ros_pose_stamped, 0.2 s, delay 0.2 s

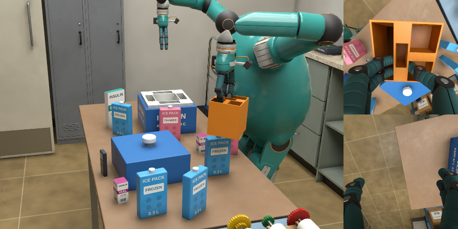R 371 -400 1096, 0 0 -100, 0 100 0, 126, tips 0 -75 146, 12 74 147, -12 74 147. L 273 499 1094, 0 0 -100, 54 84 0, 19, tips 0 19 145, 12 -18 146, -12 -17 146. Base. Camera 598 1739 1504, -12 -93 -34, -99 12 1
right_pose: {position: {x: 0.3712, y: -0.3996, z: 1.0961}, orientation: {x: -0.001, y: -1.000, z: 0.001, w: 0.001}}
right_gripper: {position: 0.1261}
right_thumb: {thumb_x: 0.0000, thumb_y: -0.0749, thumb_z: 0.1456}
right_index: {index_x: 0.0115, index_y: 0.0737, index_z: 0.1467}
right_middle: {middle_x: -0.0115, middle_y: 0.0737, middle_z: 0.1467}
left_pose: {position: {x: 0.2733, y: 0.4988, z: 1.0939}, orientation: {x: -0.282, y: -0.959, z: -0.001, w: 0.000}}
left_gripper: {position: 0.0189}
left_thumb: {thumb_x: 0.0000, thumb_y: 0.0186, thumb_z: 0.1446}
left_index: {index_x: 0.0115, index_y: -0.0176, index_z: 0.1460}
left_middle: {middle_x: -0.0115, middle_y: -0.0173, middle_z: 0.1461}
base: {forward: 0.0000, left: 0.0000, turn_left: 0.000}

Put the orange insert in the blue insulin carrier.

right_pose: {position: {x: 0.3710, y: -0.3998, z: 1.0963}, orientation: {x: -0.001, y: -1.000, z: 0.001, w: 0.001}}
left_pose: {position: {x: 0.2870, y: 0.4387, z: 1.0909}, orientation: {x: -0.508, y: -0.861, z: 0.000, w: 0.002}}
left_gripper: {position: 0.0039}
left_thumb: {thumb_x: 0.0000, thumb_y: -0.0060, thumb_z: 0.1329}
left_index: {index_x: 0.0115, index_y: 0.0022, index_z: 0.1381}
left_middle: {middle_x: -0.0115, middle_y: 0.0024, middle_z: 0.1382}
